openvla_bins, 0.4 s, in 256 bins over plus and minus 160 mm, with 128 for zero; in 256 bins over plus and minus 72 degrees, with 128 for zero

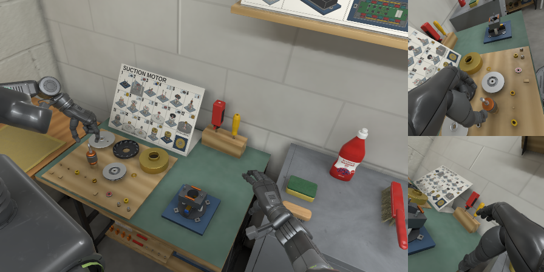R 144 184 911, -28 18 94, -12 -98 15, 96, tips 15 -12 123, 21 106 124, 4 106 125, -13 107 122, -28 104 102. L -434 13 1059, -5 87 50, -99 0 -10, 32, tips 15 -14 124, 15 -79 125, 6 -44 74, -10 -40 66, -21 -39 60. Base. Camera 868, 7 -76 -64

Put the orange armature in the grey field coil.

128 128 128 128 128 128 255 128 128 128 128 128 128 128 128 128 128 128 128 128 128 128 128 144 140 128 128 128 85 128 128 128 128 128 128 128 128 128 128 128 128 128 128 128 128 128 128
